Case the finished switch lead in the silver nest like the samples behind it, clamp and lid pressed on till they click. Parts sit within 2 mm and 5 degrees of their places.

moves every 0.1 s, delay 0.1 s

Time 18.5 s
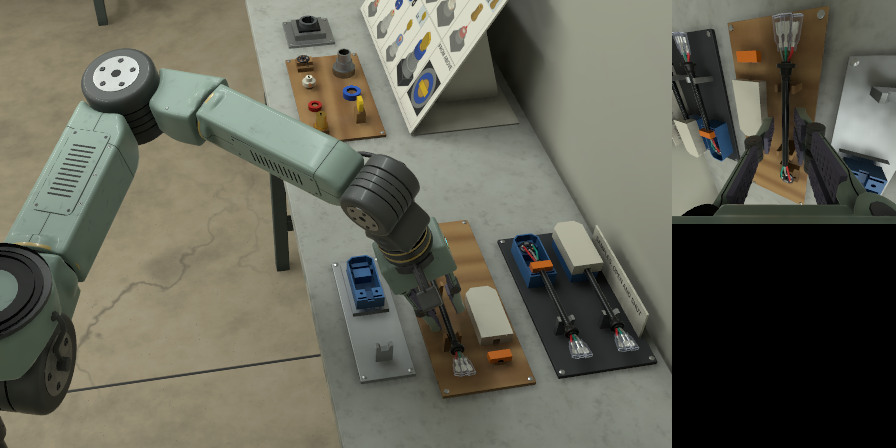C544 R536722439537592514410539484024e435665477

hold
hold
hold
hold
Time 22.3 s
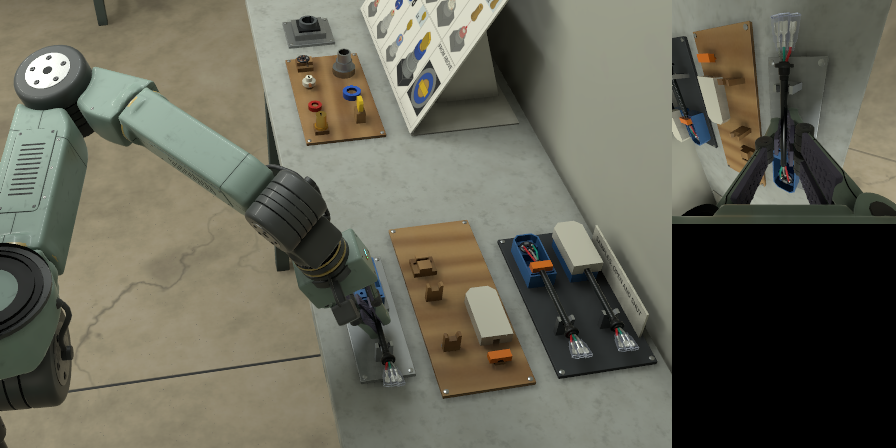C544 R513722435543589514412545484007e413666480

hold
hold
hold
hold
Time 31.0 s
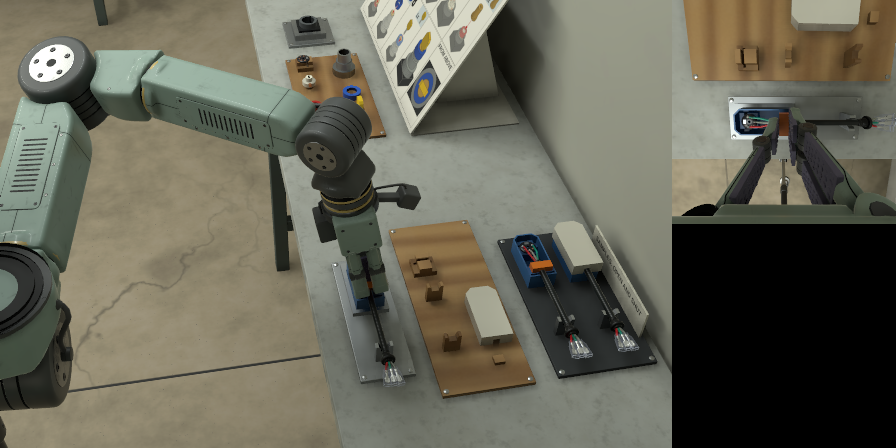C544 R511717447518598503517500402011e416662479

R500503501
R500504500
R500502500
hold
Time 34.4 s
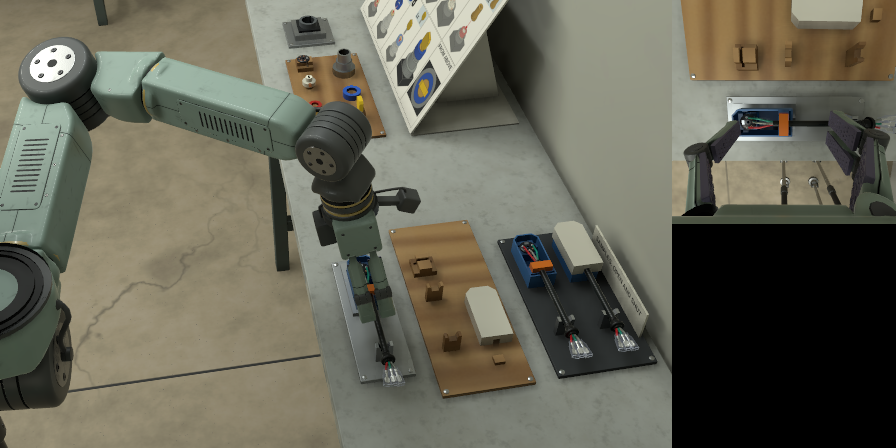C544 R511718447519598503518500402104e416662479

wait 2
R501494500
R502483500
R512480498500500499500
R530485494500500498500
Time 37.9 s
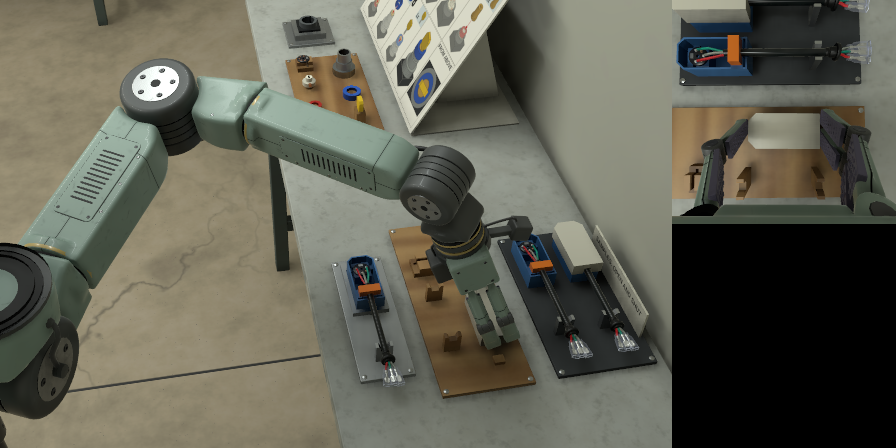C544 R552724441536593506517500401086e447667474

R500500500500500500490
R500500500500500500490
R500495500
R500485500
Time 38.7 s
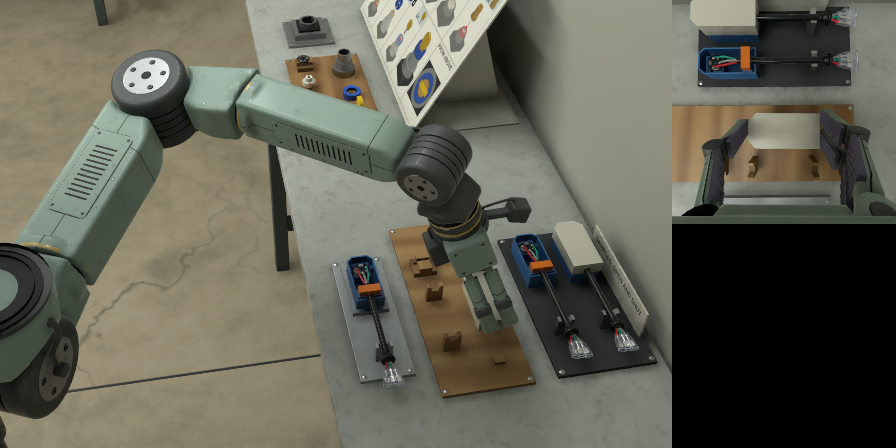C544 R549715441537593506517500401086e444663474

R454495514502500498500
R452498516503499497500
R452499515503499497500
R453500514503499497500
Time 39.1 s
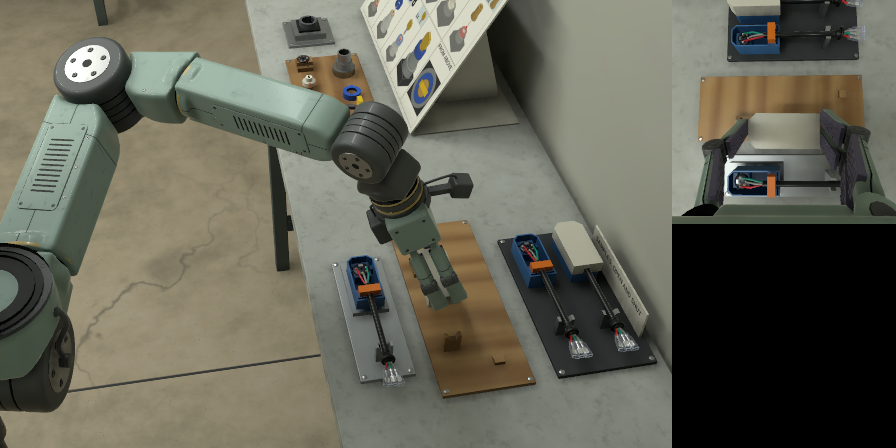C544 R531711447540591509517503402086e424661478

R457502513
R463505512501500499500
R475509508
R488512504
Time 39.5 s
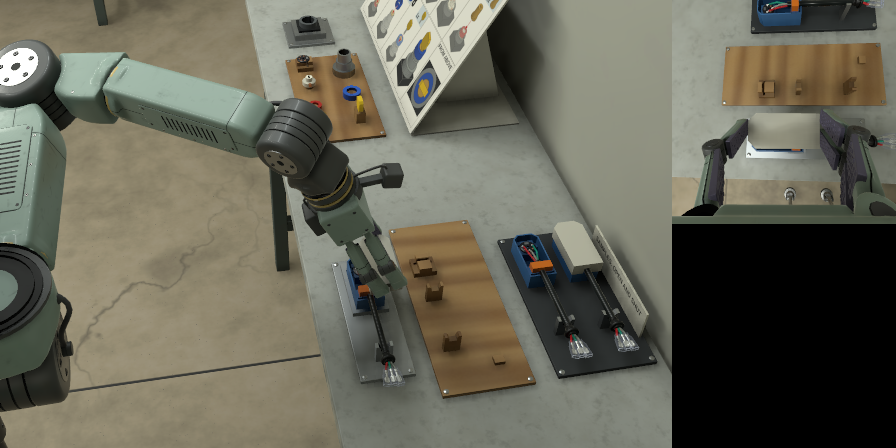C544 R513711452543589512518505402086e403663478

R497510501
hold
R500501499
hold
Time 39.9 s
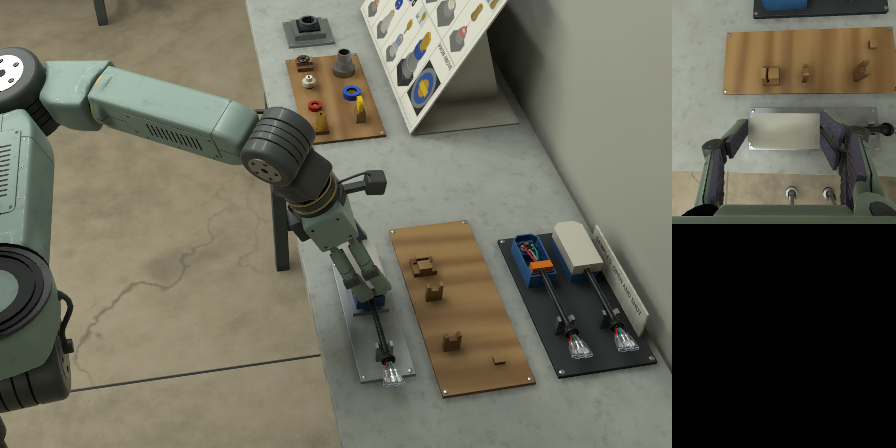C544 R510715453543589512518505402086e400666479

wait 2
R500501500
R500504501
R500505501
R500505500
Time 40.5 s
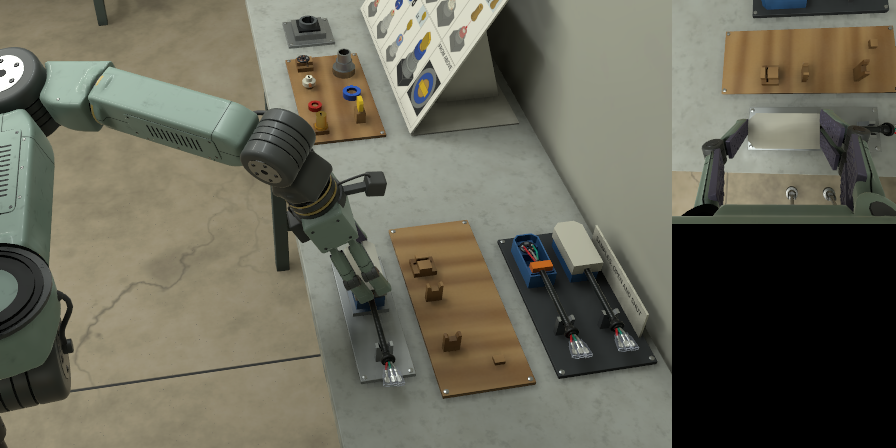C544 R510716453543589512518505402086e400666479

R500504500
R501502501
R501501502
R501501502500500501500
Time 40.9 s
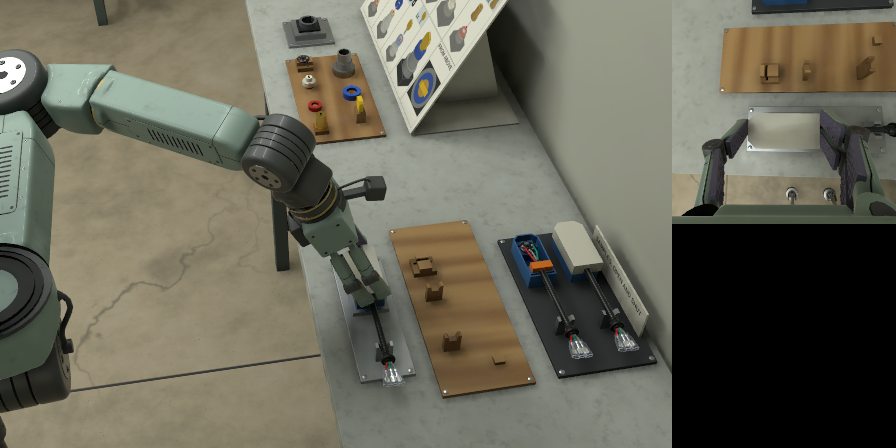C544 R510717454543589512518505402086e400667479

R501501502499500502500
R501501501498500502500
R501502501497500502500
R501503501497500503500
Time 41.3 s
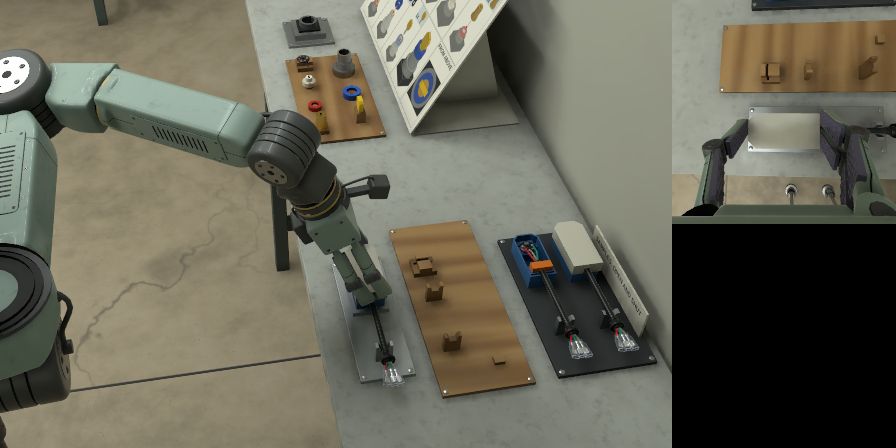C544 R511718454541591511518504402086e401667479

R501503500497500503500
R501502500498500502500
R500501500499500501500
R500501500
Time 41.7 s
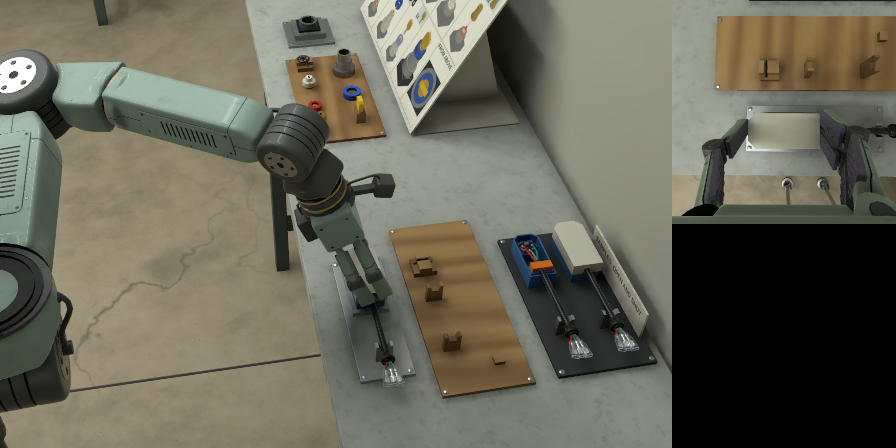C544 R511719454537593507518501402086e403667479

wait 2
R501505500
R501508500
R501511500
R502514501
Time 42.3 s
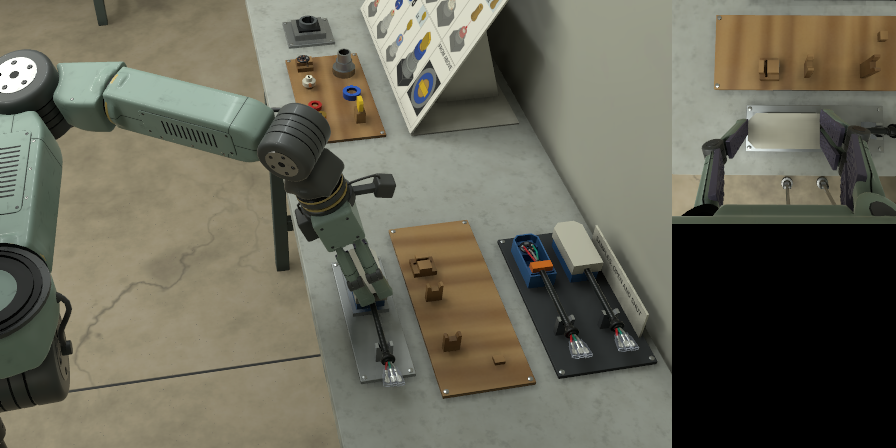C544 R511719454537593507518500402086e403667479

R502516501
R502517501
hold
R502516500
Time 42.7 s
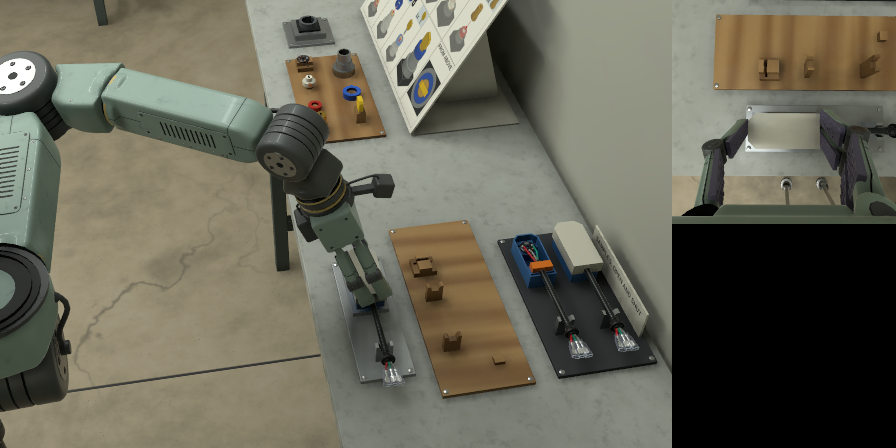C544 R511719454538592507518500402086e403668480

R502513500
R501509500
R501505500
R501502500
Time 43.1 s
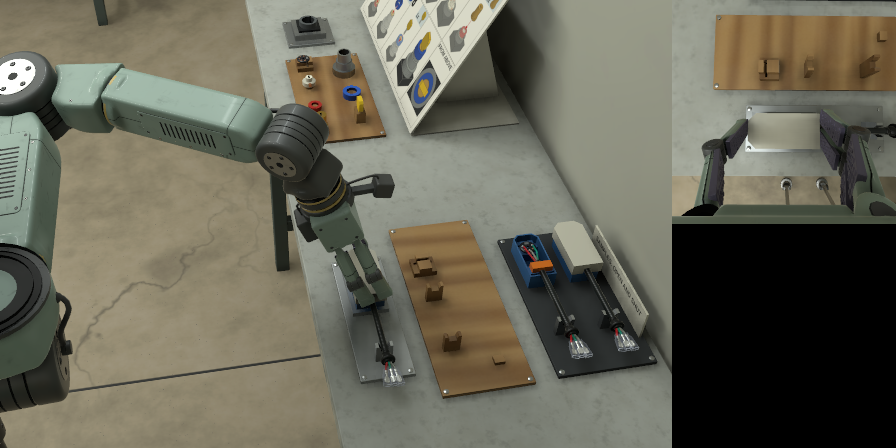C544 R511719454538592507518500402086e403668480

R501501500
hold
hold
R500501500500500500517
hold
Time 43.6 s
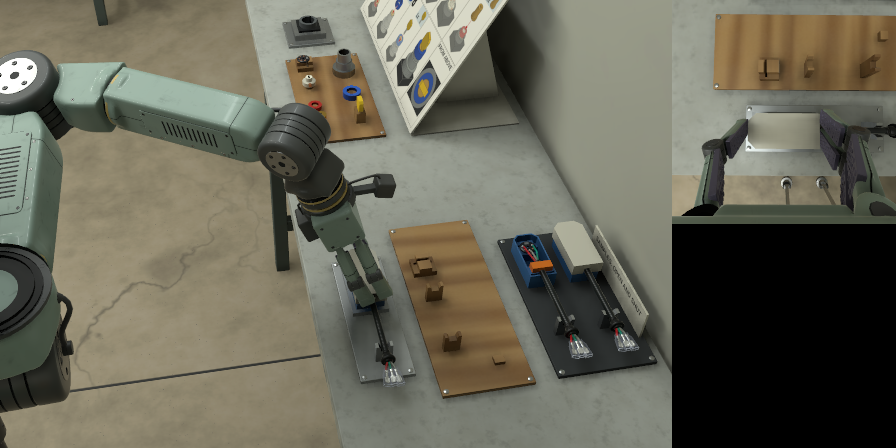C544 R511719454537593507518500402086e403667479

hold
hold
hold
hold
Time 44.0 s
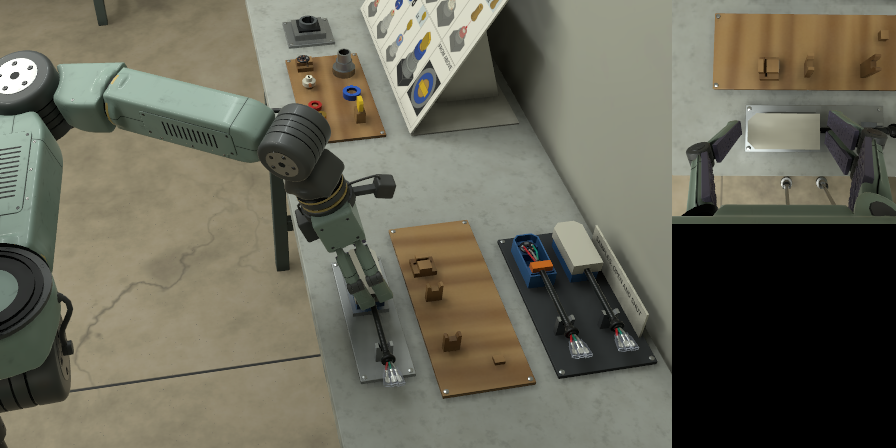C544 R511719454537593507518500402103e403667479

R498495500
R495487499
R490476497
R485467493
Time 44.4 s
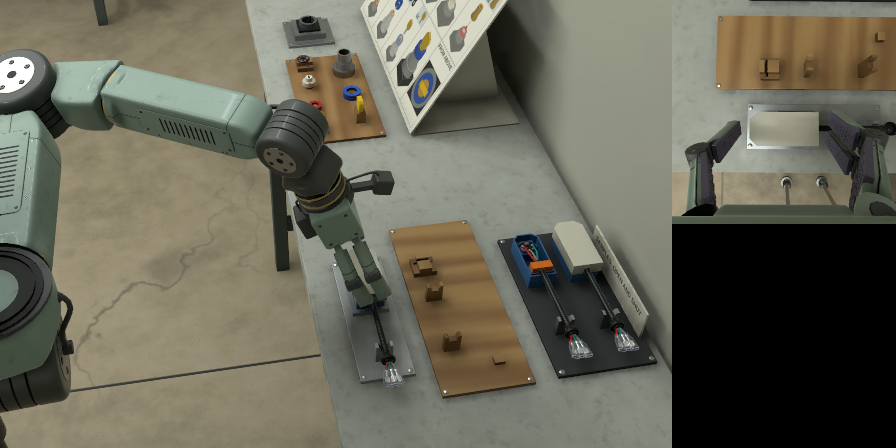C544 R510717454537593507518500402103e402666479

R480464489
R480467485
R482473485
R486481488
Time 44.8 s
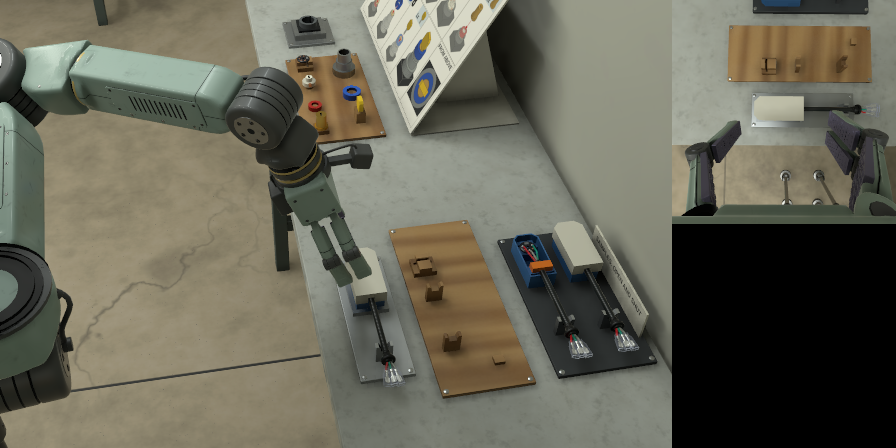C544 R502702450537593507518500402103e396660476

R492489492
R497496497
hold
hold
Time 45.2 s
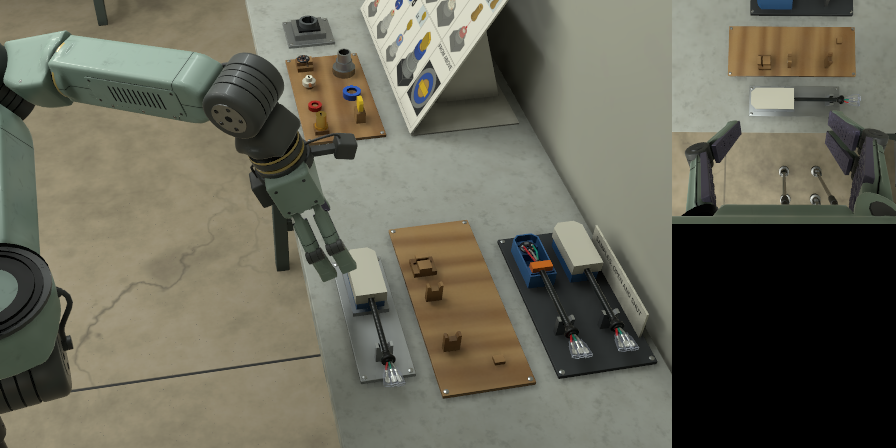C544 R498697446537593507518500402103e393658475

R500500500
hold
hold
hold
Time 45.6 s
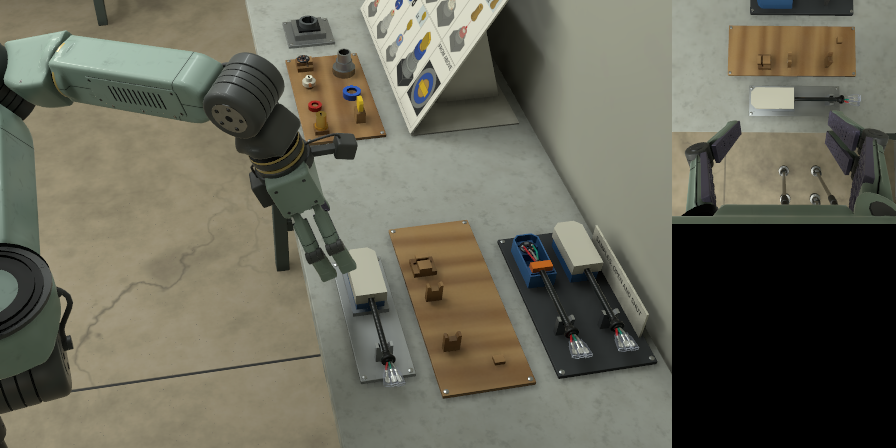C544 R498697446537593507518500402103e393658475

hold
hold
hold
hold
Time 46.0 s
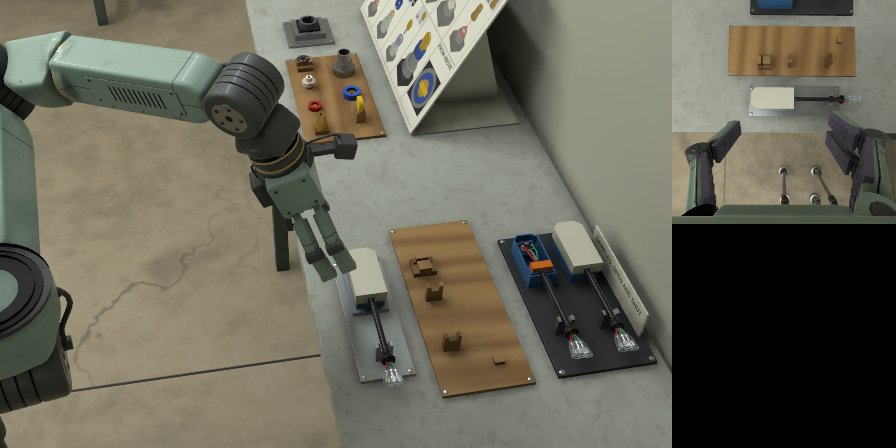C544 R498697446537593507518500402103e393658475

done
